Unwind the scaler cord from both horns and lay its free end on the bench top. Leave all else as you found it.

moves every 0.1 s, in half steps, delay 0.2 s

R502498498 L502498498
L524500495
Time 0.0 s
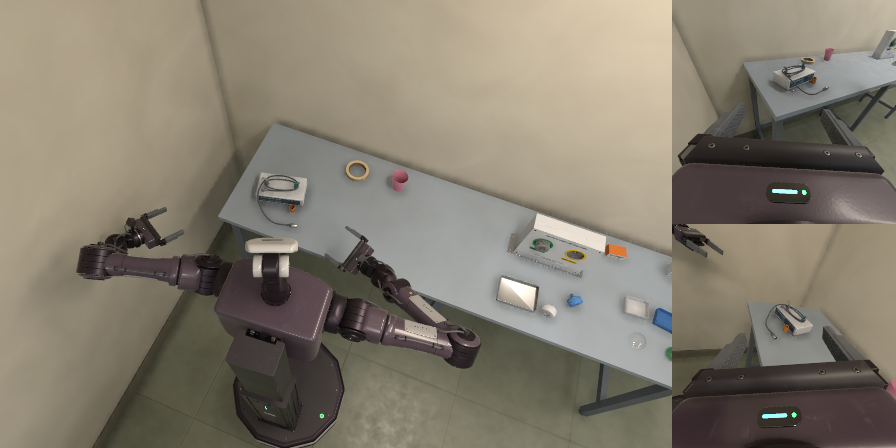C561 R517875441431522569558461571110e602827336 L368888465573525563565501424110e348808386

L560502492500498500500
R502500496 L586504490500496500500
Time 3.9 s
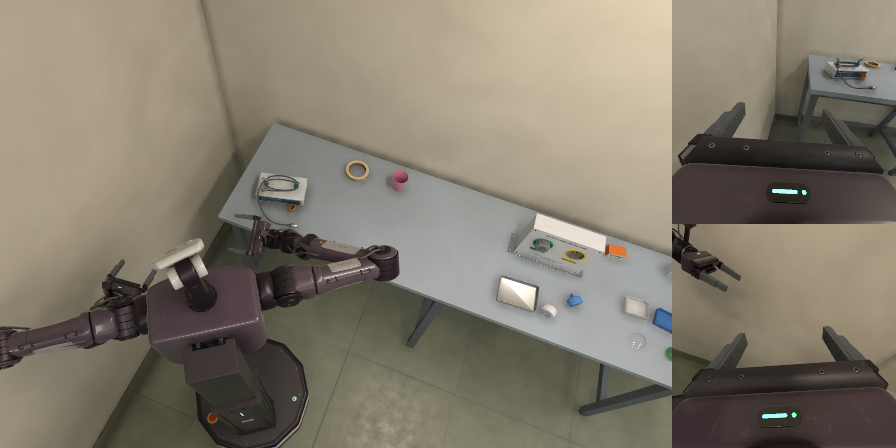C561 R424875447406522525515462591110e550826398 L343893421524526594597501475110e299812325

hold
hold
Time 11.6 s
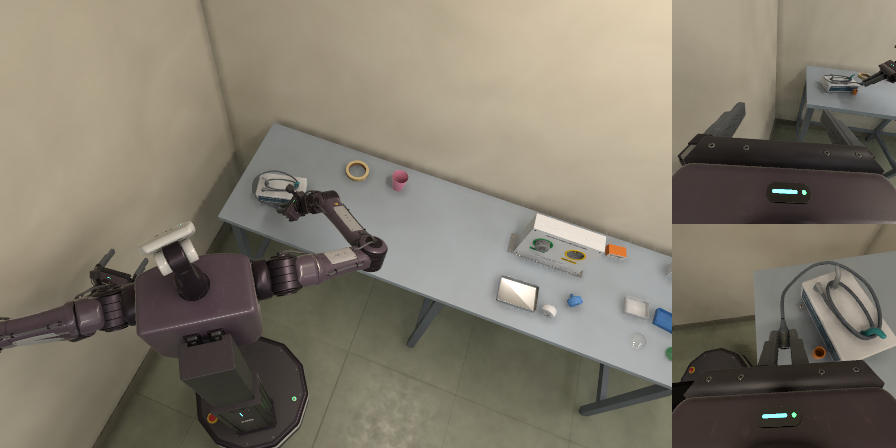C561 R458899492435571528540500592015e539830411 L343870421524526594597501475110e299790325

R419438556499498502500
R421444564
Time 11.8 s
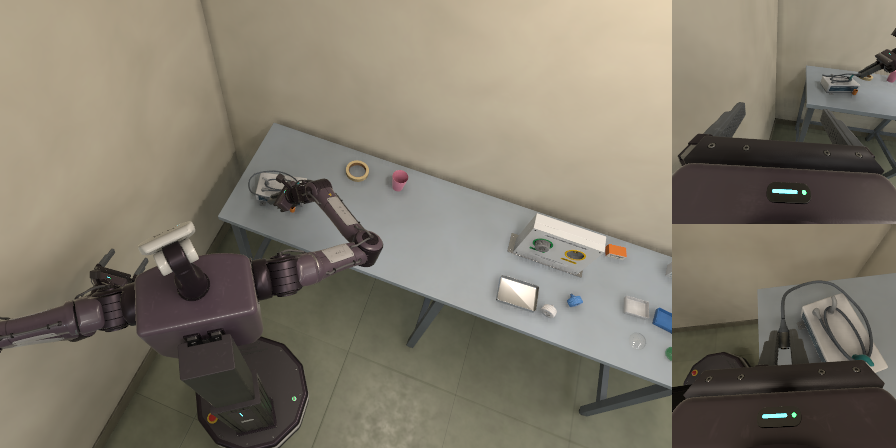C561 R449891497434570527538499593015e534833418 L343870421524526594597501475110e299790325

R421450571502500501500
R426452579502504501500
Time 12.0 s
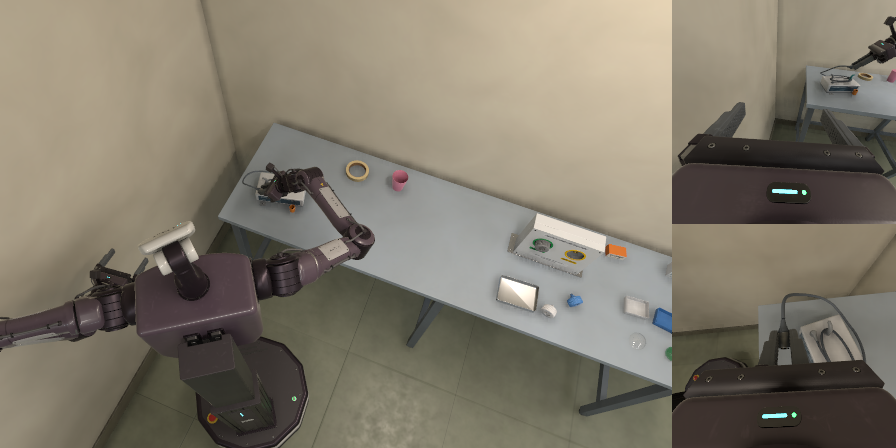C561 R440884504434570526537500593015e525834426 L343870421524526594597501475110e299790325

R434452584502506501500
R456444588502512501500
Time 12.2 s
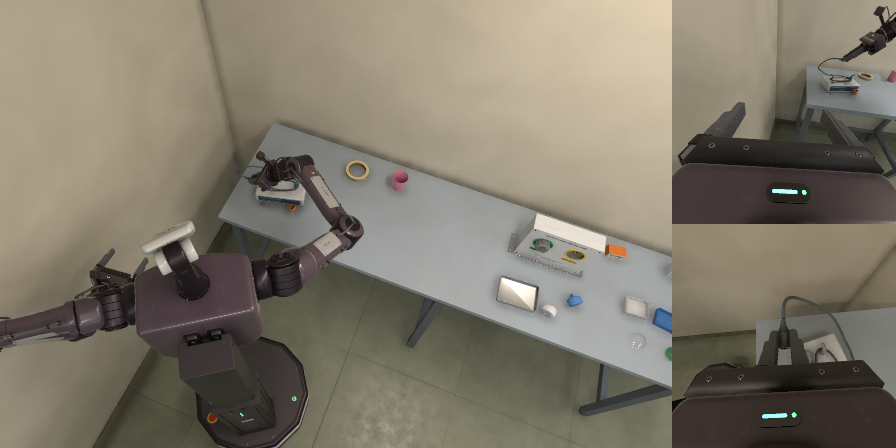C561 R431879513434570527537500593015e516834434 L342870421524526594597501475110e299790325

R479434588502516501500
R514424581502520501500
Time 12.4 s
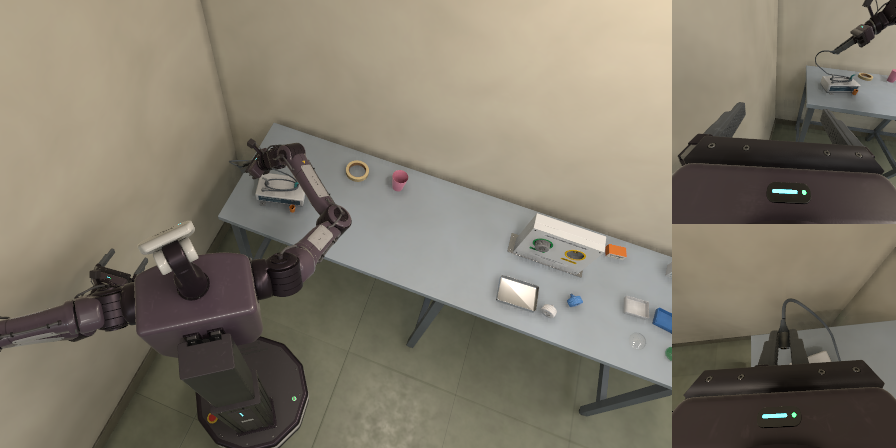C561 R424874523434570528540500592015e507830441 L342870421524526594597501475110e299789325

R543416568503524502500
R567414555503528502500
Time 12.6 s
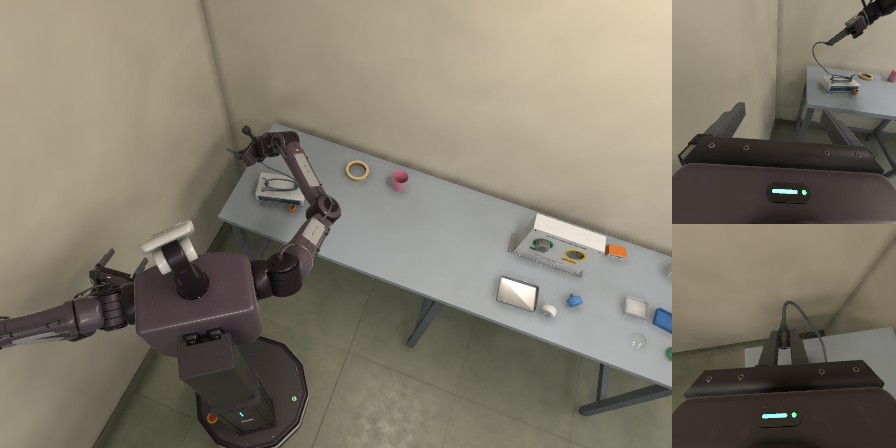C561 R422866533436569533546500589015e502824445 L342870421524526594597501475110e299789325

R583418544502528501500
R592424533501528503500
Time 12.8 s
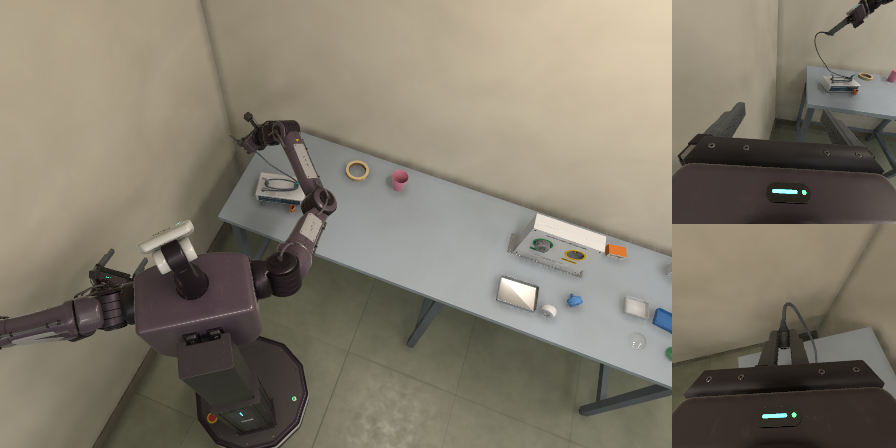C561 R428857540439569540554500584015e503820446 L342870421524525594597501475110e299789325

R595428528502530501500
R599432523502530501500
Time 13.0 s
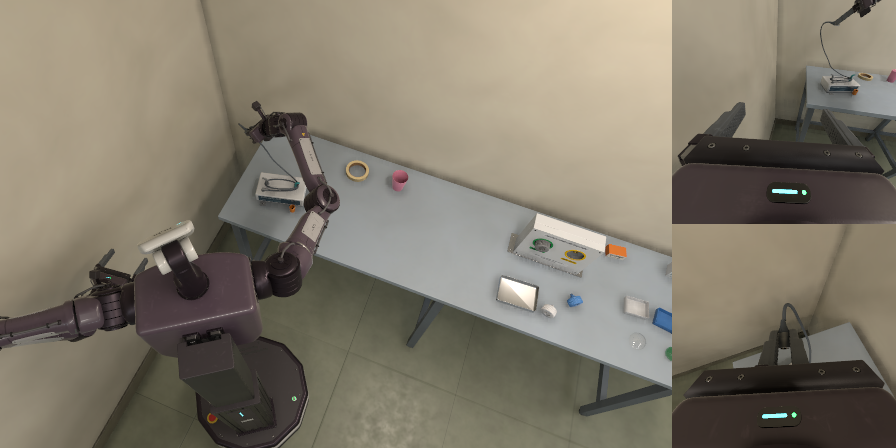C561 R438848545444568547563500577015e506816445 L342870421524525594597501475110e299789325

R604438517502530501500e527482491
R610444511502530501500
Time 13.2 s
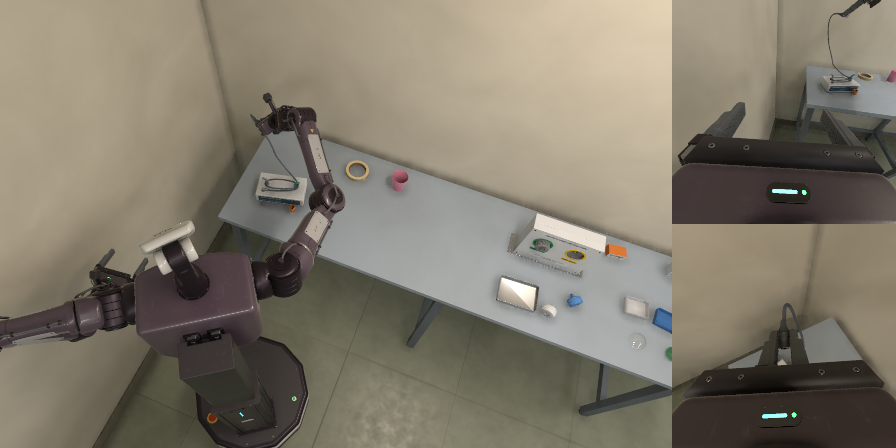C561 R449840548449568553572500569015e510813444 L343870421524526594597501475110e299789325

R615454505500528500500
R617462497502526501500
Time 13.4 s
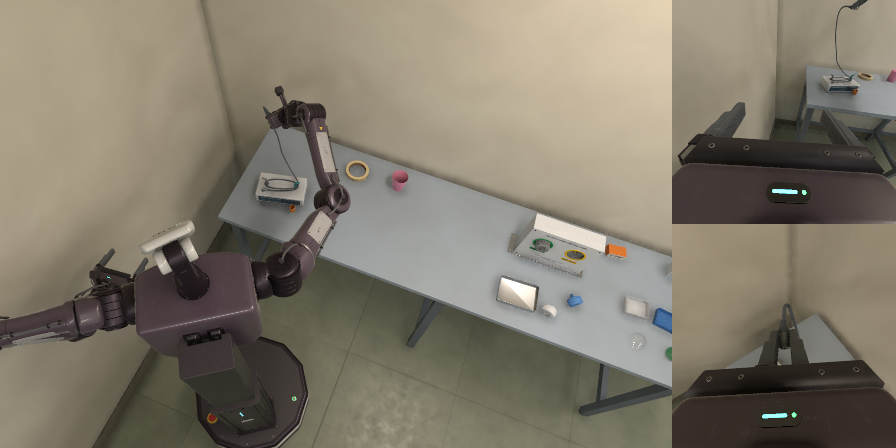C561 R460833550455567559580500561015e514812442 L342870421524525594597501475110e299789325

R619474489502524501500
R619488482500518500500
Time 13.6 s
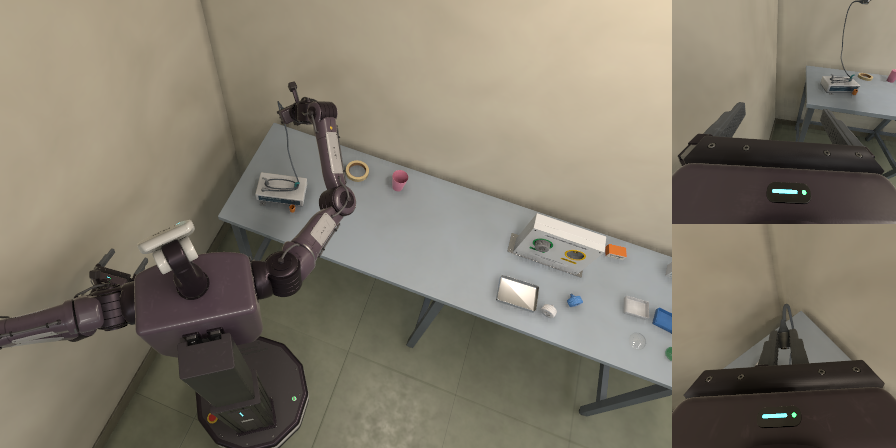C561 R473829550462567564586500552015e519810439 L342870421524525594597501475110e299789325

R617498473500514500500
R614508467
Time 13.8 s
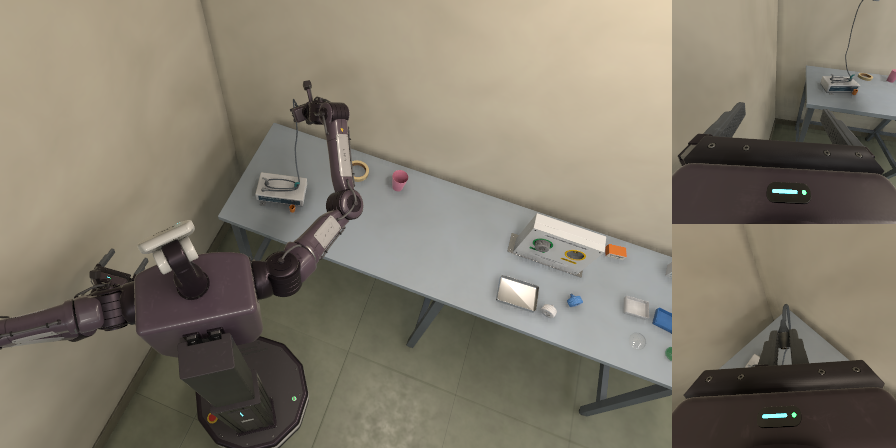C561 R487826549467567567590500544015e525810435 L343870421524525594597501475110e299789325

R610518462
R605524454
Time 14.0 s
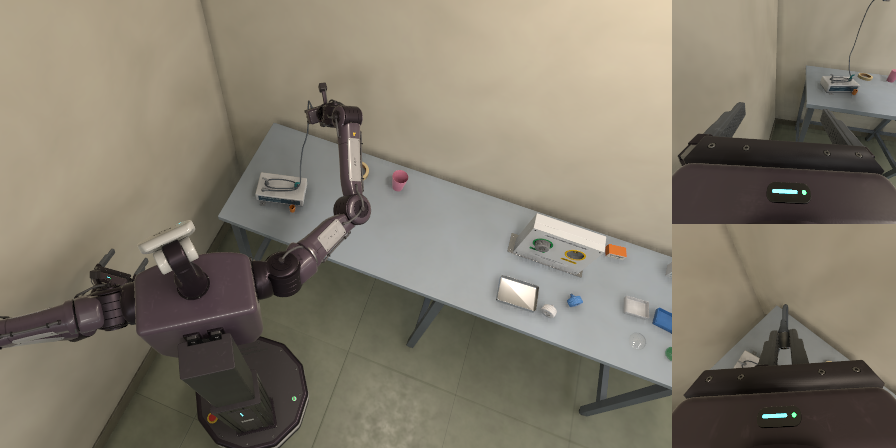C561 R500827546470567568592500540015e531810430 L343870421524526594597501475110e299789325

R603528451500496500500
R597532445500490500500
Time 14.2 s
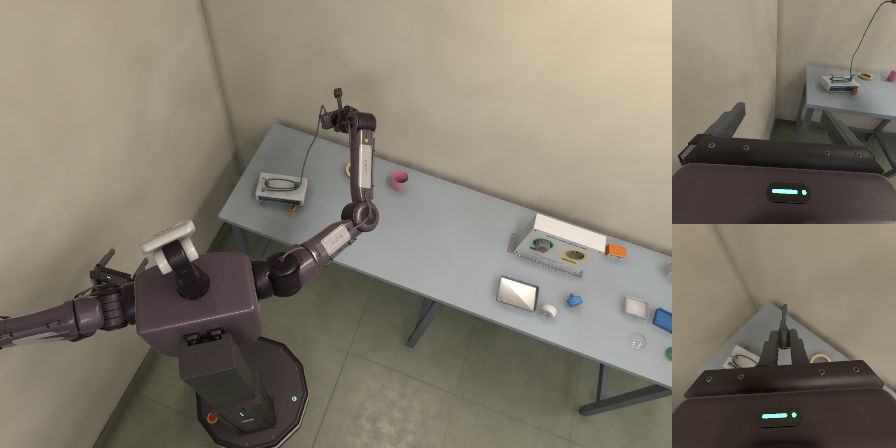C561 R512829542470567568592500540015e536810424 L343870421524526594597501475110e299789325

R594534438500486500500
R588532430500482500500
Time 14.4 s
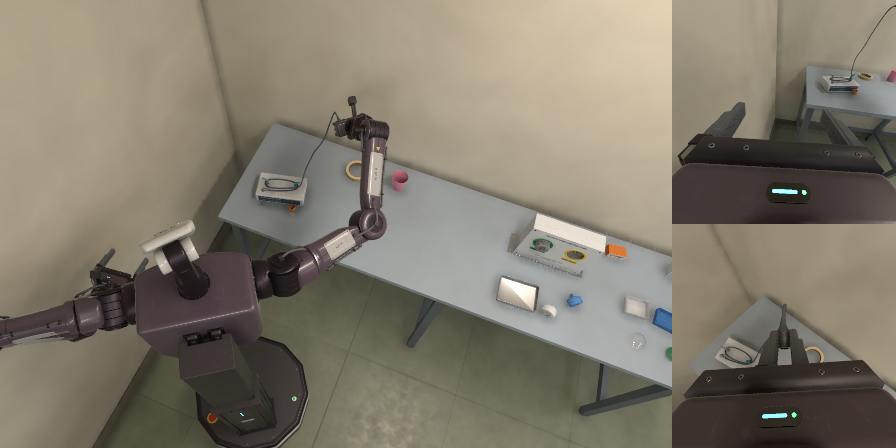C561 R524833536469567568591500542015e541810418 L343870421524526594597501475110e299789325

R580526420500478500500
R566514407500474500500
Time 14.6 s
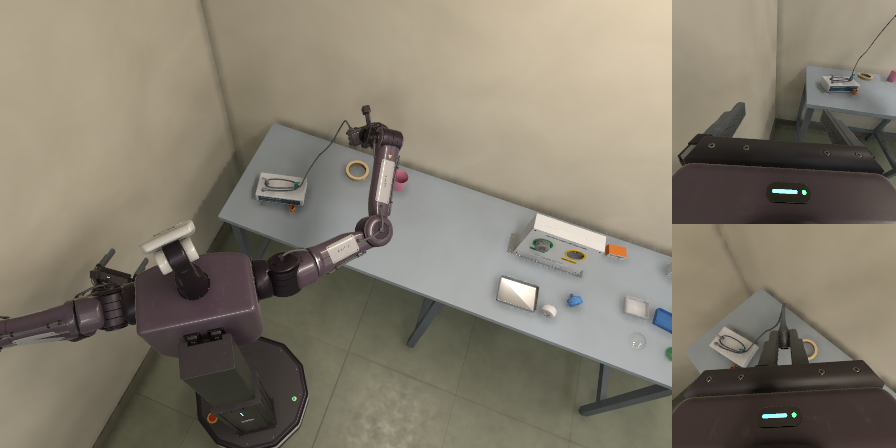C561 R534837529465567566588500547015e544808412 L343870421524526594597501475110e299789325

R548498396500472500500
R518476387500470500500
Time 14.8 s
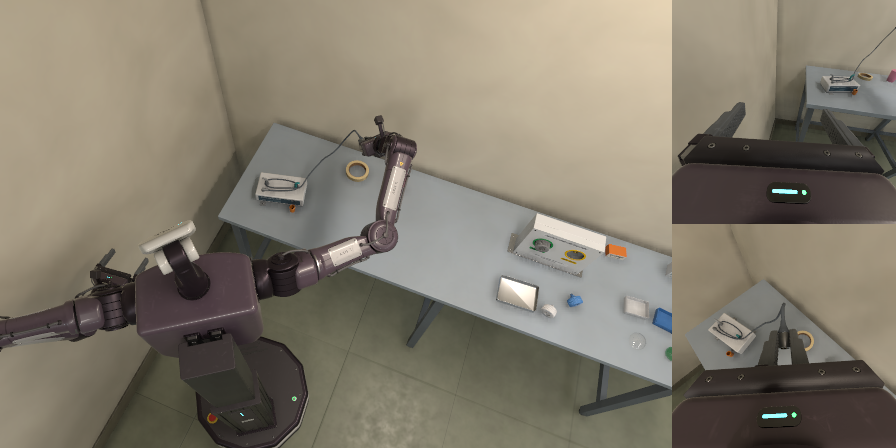C561 R543840520459566562583500555015e547805406 L343870421524526594597501475110e299790325

R490456386502468501500
R465442392502470501500
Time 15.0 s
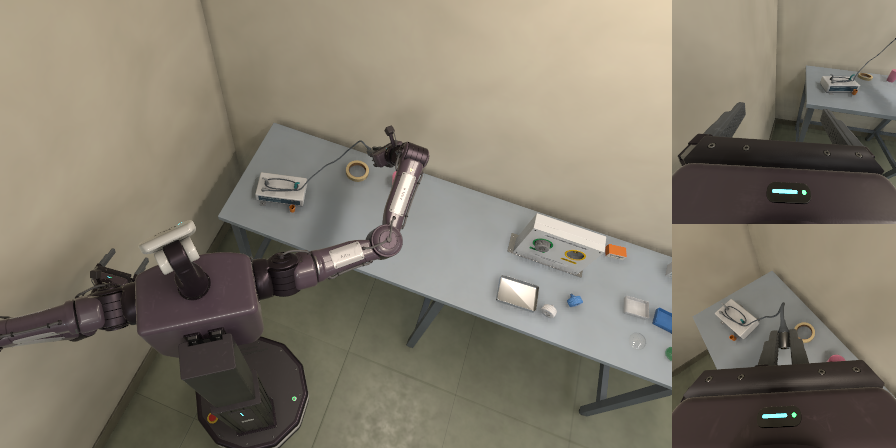C561 R548839509452566558577500564015e550800398 L343870421524526594597501475110e299790325

R446436401501472503500e505444426
R430432415501474503500e499448433
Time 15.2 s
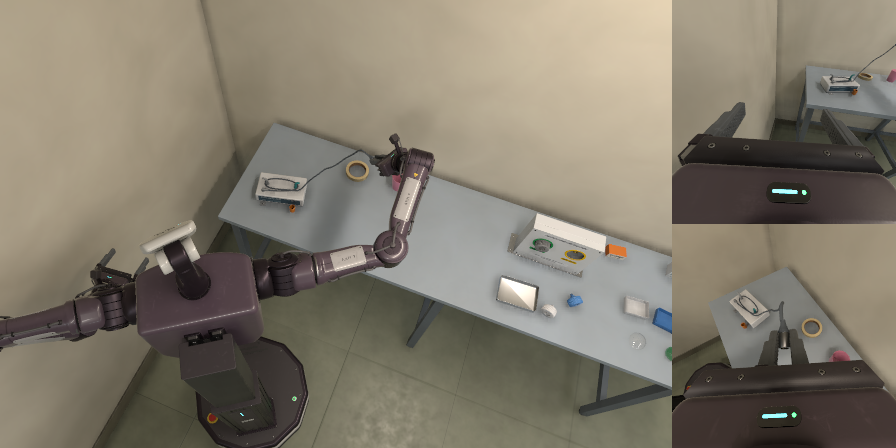C561 R546833497446566552569499573015e552792389 L343870421524526594597501475110e299790325

R422432429501478503500e496462446
R412432441500480504500
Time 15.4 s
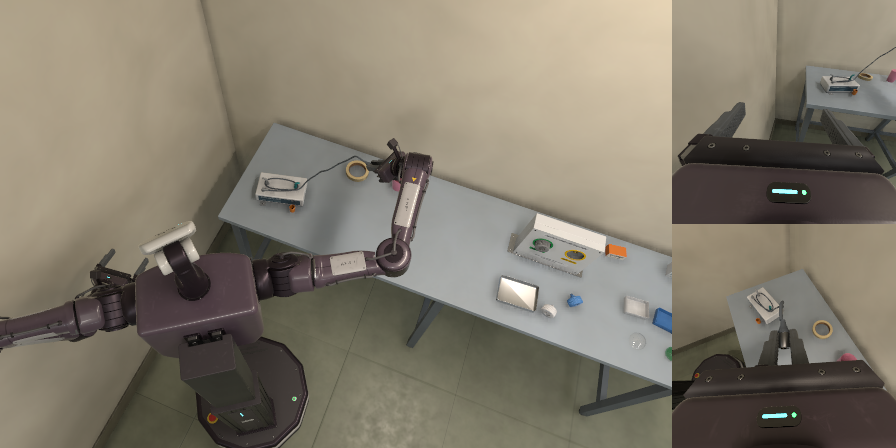C561 R540826487440565547561499579015e552786381 L343870421524525594597501475110e299790325

R405432451501484506500
R400436464503488507500
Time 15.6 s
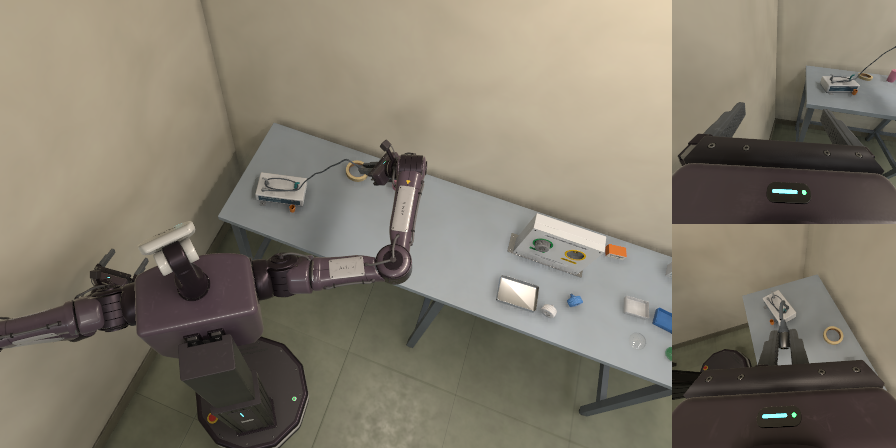C561 R531818479436564542555499584015e551784376 L343870421524525594597501475110e299790325

R395438476503490507500
R388444488503492507500
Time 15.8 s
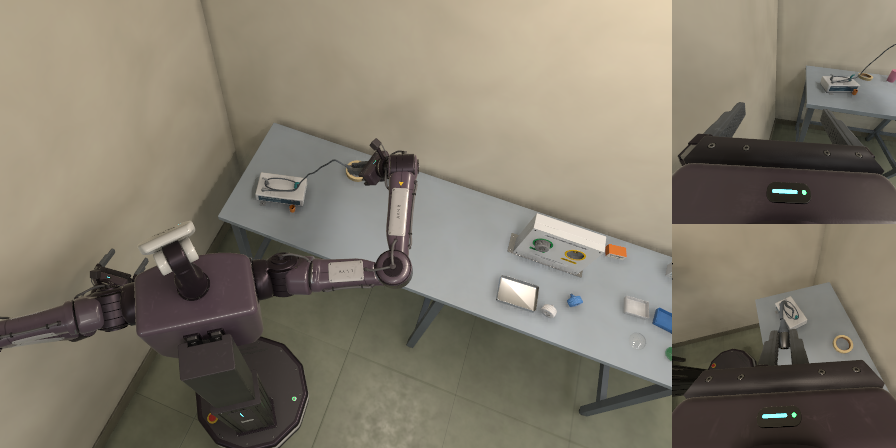C561 R521811475433563539550500586015e551785373 L343870421524526594597501475110e299790325

R386448498503496507500
R386454505503500507500
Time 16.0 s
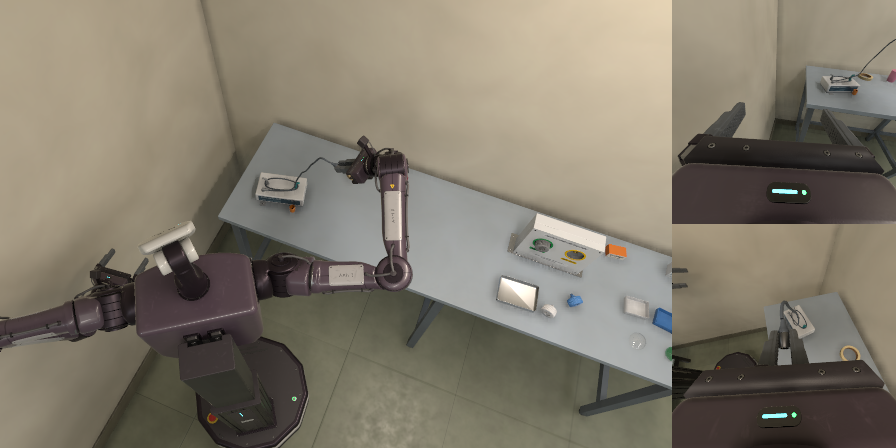C561 R509805473430561537547500588015e552788374 L343870421524525594597501475110e299790325

R386460510505502508500
R386464514506504509500
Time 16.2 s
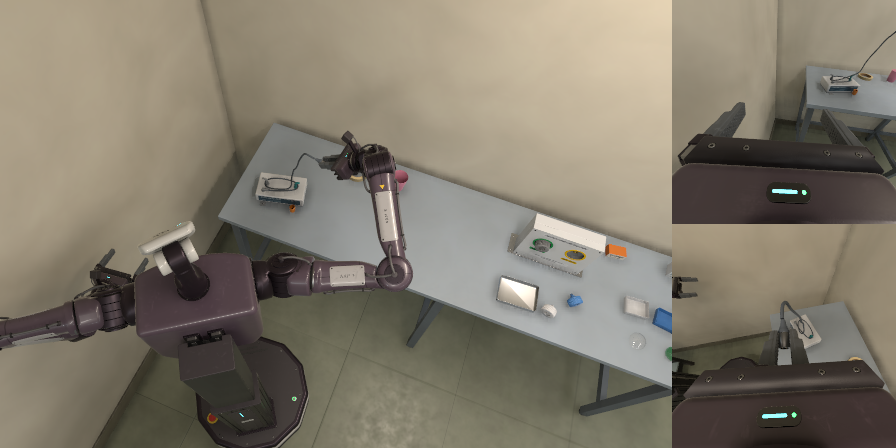C561 R496800473429559537546500589015e553791378 L343870421524526594597501475110e299790325

R386468517505506508500
R385474519505506508500
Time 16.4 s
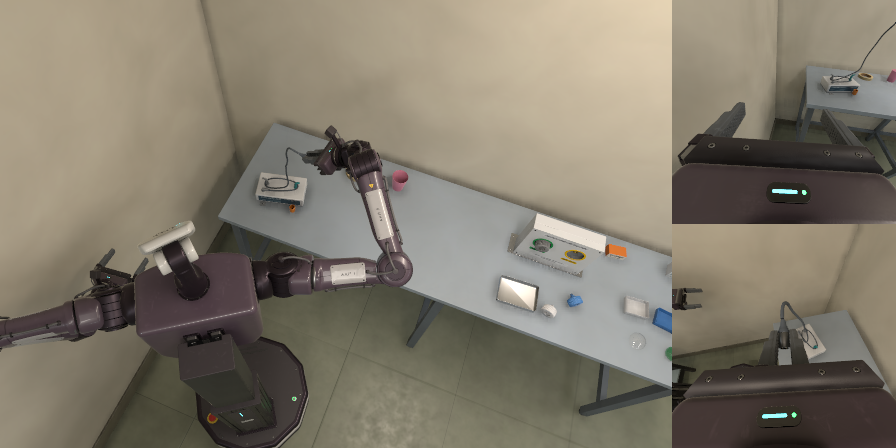C561 R484796475428557539547500588015e553793384 L343870421524526594597501475110e299790325

R386482522505508508500
R383486522506510509500e466532601
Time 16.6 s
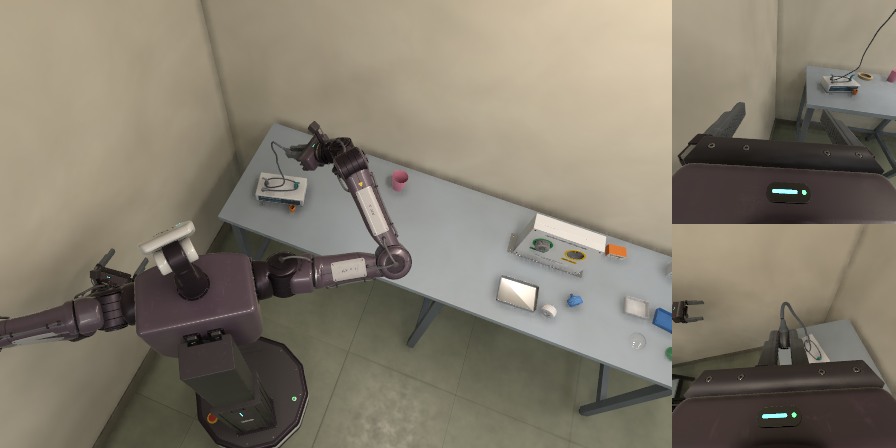C561 R471793477427555541549500587015e551797395 L343870421524525594597501475110e299790325

R384490520506512509500e457524600
R385496519505512508500e447516599
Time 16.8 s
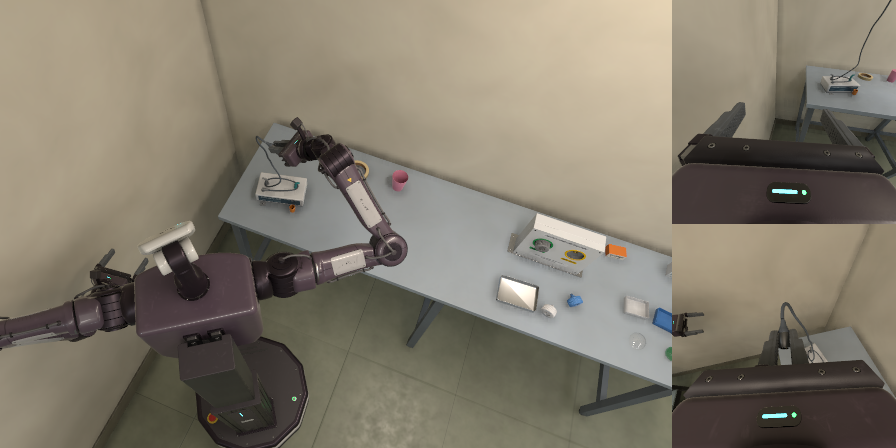C561 R458791480427552545552500585015e547801407 L343870421524526594597501475110e299790325

R385502519506512506500
R387508520506512506500
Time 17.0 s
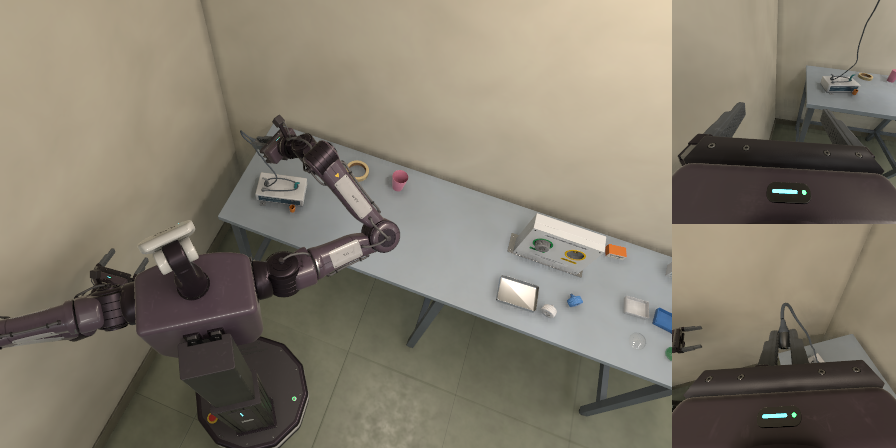C561 R445791483428549549556500583015e541803418 L343870421524526594597501475110e299790325

R388514523506514506500
R390520526506514506500
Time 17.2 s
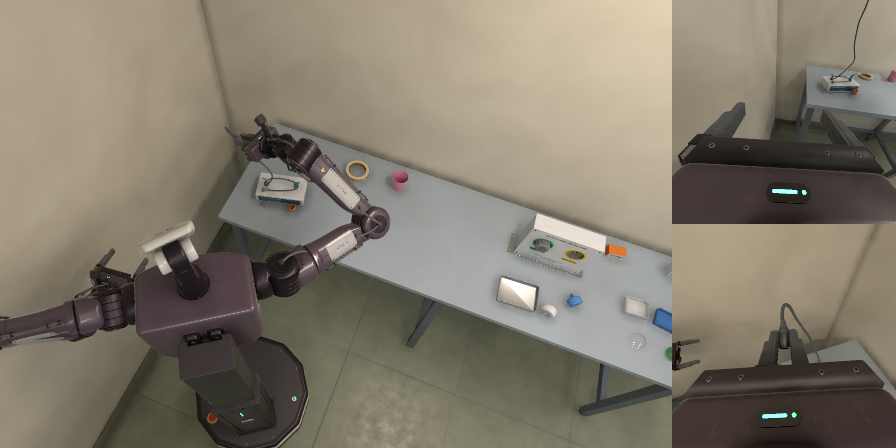C561 R432791485429546553560500580015e533804428 L343870421524526594597501475110e299790325

R392524527506512506500
R394528531506512506500
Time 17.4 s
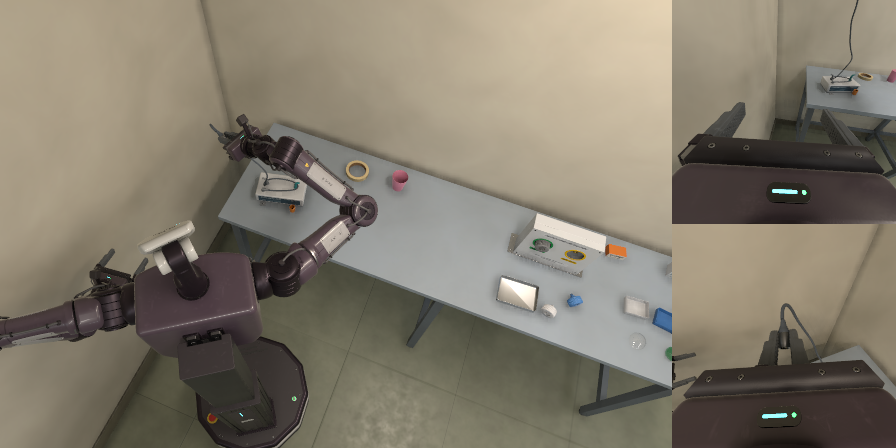C561 R419793488431544557564500577015e524804437 L342870421524526594597501475110e299790325

R397530538506512506500 L502498497
R399534542504510505500e411524537
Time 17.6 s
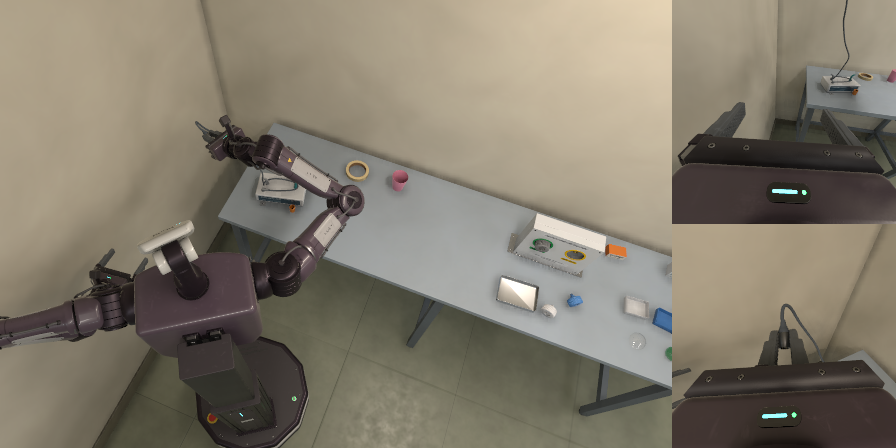C561 R406796492432541561567500574015e514806443 L342870421524526594597501475110e299790325

R405538545505510503500
R408542551505508503500
